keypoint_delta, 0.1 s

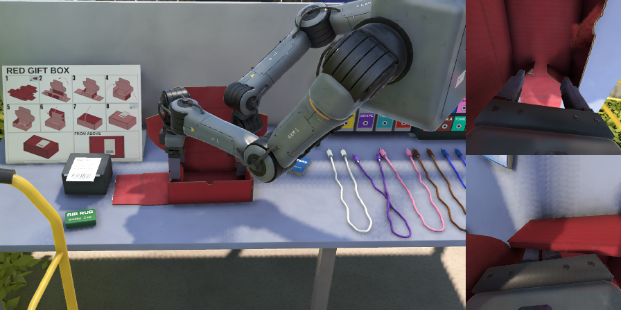R 44 964 1369, -5 95 31, 8 31 -95, 12. L -140 914 1307, -1 100 0, -7 0 -100, 73. Base. Camera 997, 1 56 83, 100 -2 0

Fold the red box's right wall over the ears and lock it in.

R511499500505500500505498509 L506524493504500497504498506 B500500500
